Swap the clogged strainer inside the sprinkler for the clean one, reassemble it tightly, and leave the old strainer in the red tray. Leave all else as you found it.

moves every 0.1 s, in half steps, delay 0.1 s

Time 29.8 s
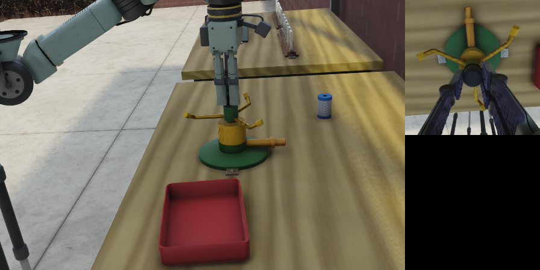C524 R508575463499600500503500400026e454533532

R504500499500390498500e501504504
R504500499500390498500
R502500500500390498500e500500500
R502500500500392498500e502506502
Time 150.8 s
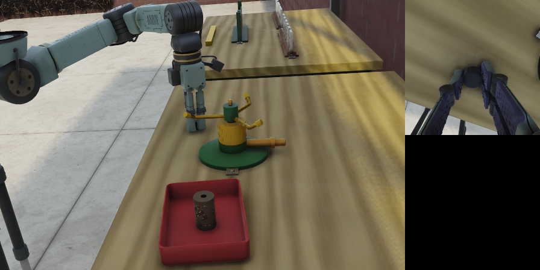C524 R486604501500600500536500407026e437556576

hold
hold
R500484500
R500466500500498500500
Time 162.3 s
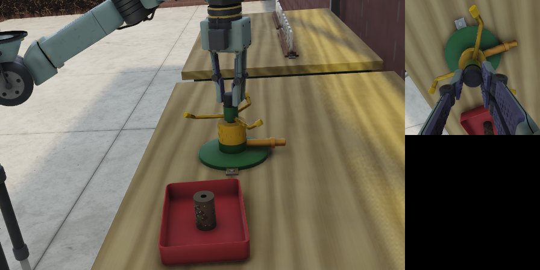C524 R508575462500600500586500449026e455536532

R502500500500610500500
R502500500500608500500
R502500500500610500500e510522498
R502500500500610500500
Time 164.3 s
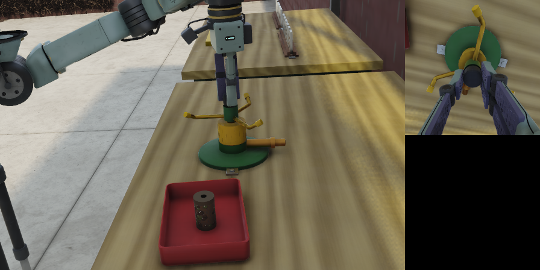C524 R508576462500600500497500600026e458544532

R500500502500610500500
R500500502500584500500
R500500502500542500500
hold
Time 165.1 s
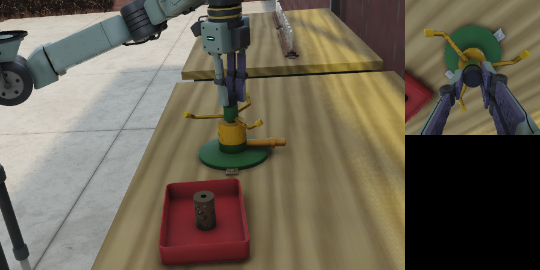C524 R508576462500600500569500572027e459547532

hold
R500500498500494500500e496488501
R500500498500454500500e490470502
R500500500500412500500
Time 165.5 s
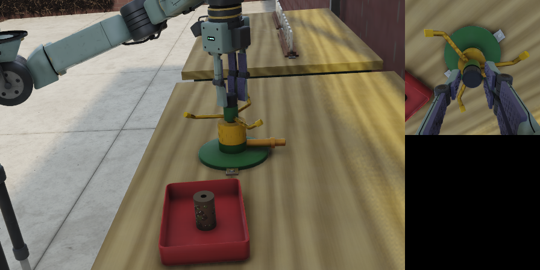C524 R508576463500600500567500574036e459546532

R500500500500394500500
R500500500500392500500
R500500500500392500500e490476500
R500500500500390500500
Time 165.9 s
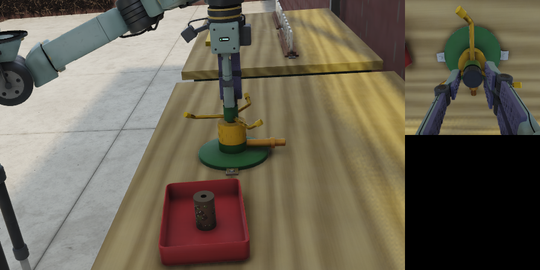C524 R508576463500600500490500600036e456539533

R500498500500390500500e496492501
R500500500500392500500
R500502500500392500500
R500500500500392500500
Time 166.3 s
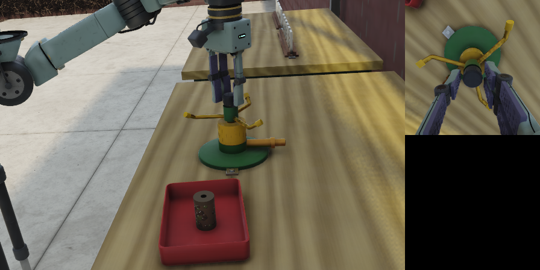C524 R508576462500600500427500568036e456538532

R500498500500390500500
R500500500500390500500
R500500500500388500500
R500500500500392498500e497496503
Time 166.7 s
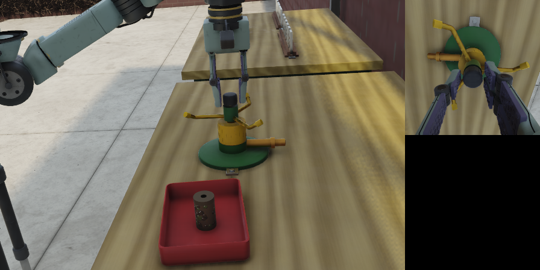C524 R508576462500600500400500492036e454534532

R500500500500394498500e503510505
R500500500500390500500
R500500500500390500500e500500500
R500500500500392500500e502506502
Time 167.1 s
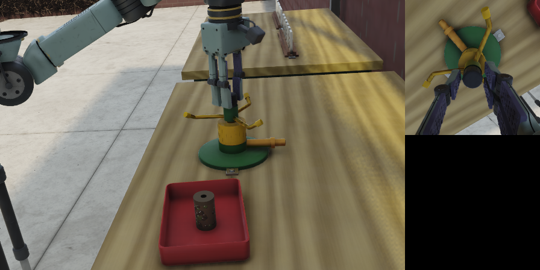C524 R508576463500600500438500421036e453533532

R500502502500390500500
R500500500500390500500e500502500
R500498500500392500500
R500500500500392500500e500498500
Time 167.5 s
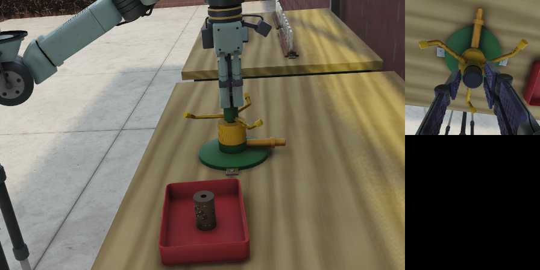C524 R508576463500600500517500401036e454533532

R500498500500388500500e502506502
R500500500500392500500
R500502500500392500500e500500500
R500500500500390500500e502504502
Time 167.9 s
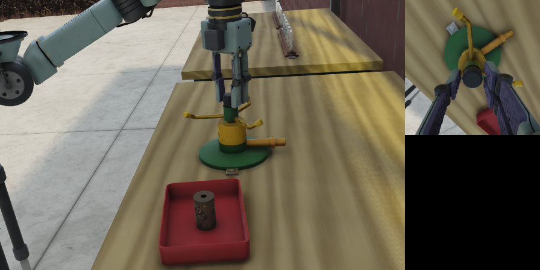C524 R508576463500600500583500445036e453533532

R500500500500390500500
R500500500500396500500
R500500500500436500500
R500500500
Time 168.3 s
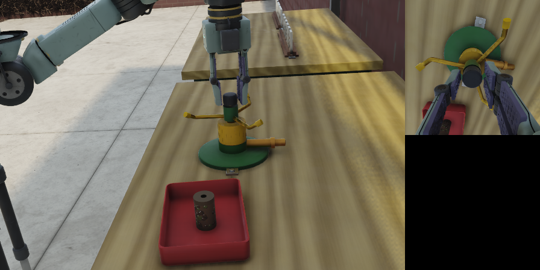C524 R508576462500600500597500523036e453531532

R500500500500496500500
R500498500500500500480
hold
hold
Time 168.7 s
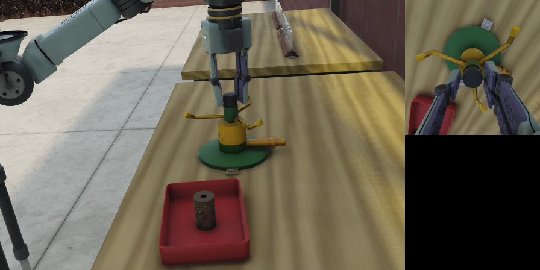C524 R508576463500600500595500532036e452531532

hold
hold
hold
hold
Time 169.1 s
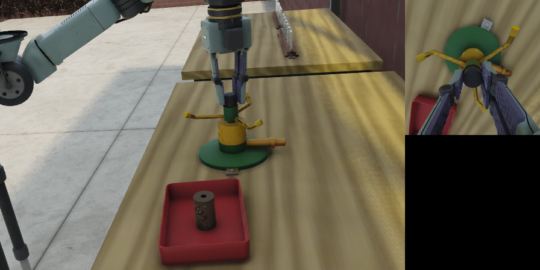C524 R508576462500600500595500532026e452531532

hold
R502500500500508500500
R502500500500546500500
R502502500500586498500
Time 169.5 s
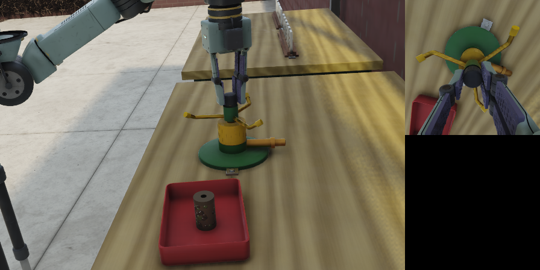C524 R508576462500600500596500529026e453531532

R502502500500606498500
R502502500500612500500
R502502500500610500500
R502502500500610500500
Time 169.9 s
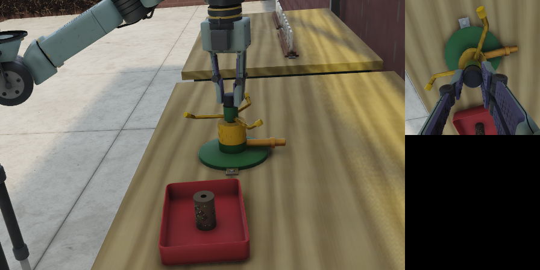C524 R508576463500600500591500459026e454535532

R502502500500612500500e511526502
R500502500498612500500
R500502500498612500500
R500502500500612500500
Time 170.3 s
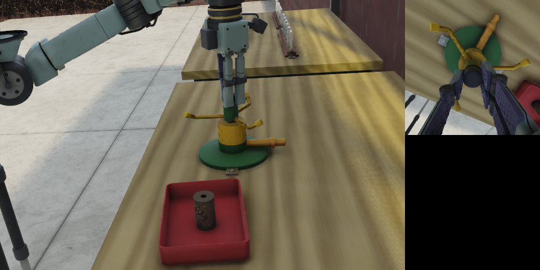C524 R508576463500600500521500402026e457540532

R500500500500610500500
R500500500500608500500
R500500500500608500500
R500500500500610500500e502504500
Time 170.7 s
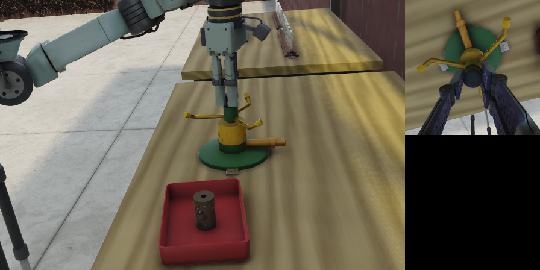C524 R508576463500600500451500413026e458543532

R500500500500608500500e498496500
R500500500500610500500
R500500500500612502500
R500502500500610502500e500496498
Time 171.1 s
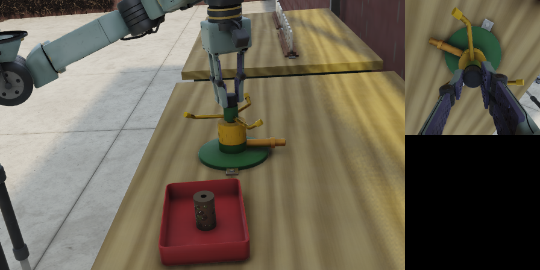C524 R508576462500600500401500487026e458544532

R500502500500608500500
R500502500500608500500
R500502500500610502500
R500502500500610502500e500500498
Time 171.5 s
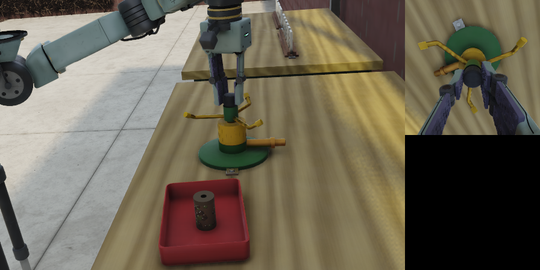C524 R508576462501600500417501556026e458544532

R500502500500610500500e495486503
R500500502500608500500
R500500502500612500500
R500500500502612500500
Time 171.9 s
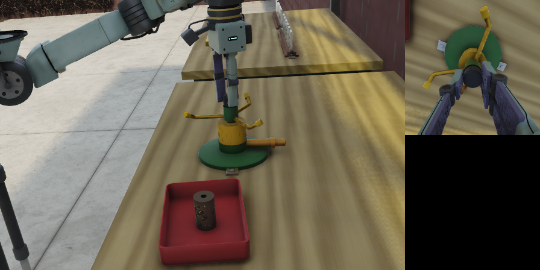C524 R508576462500600499485501599026e458544533

R500500500502610500500
R500500500500600500500
R500500502500564500500
hold
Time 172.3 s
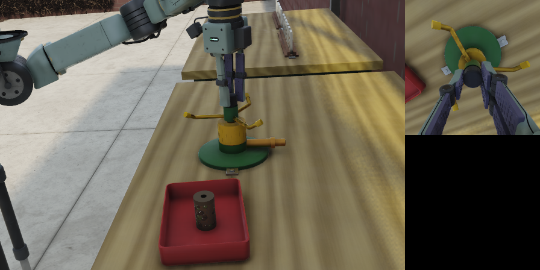C524 R508576462500600500561500579026e459546532

R502500500502504500500
hold
hold
R500500502500500500510
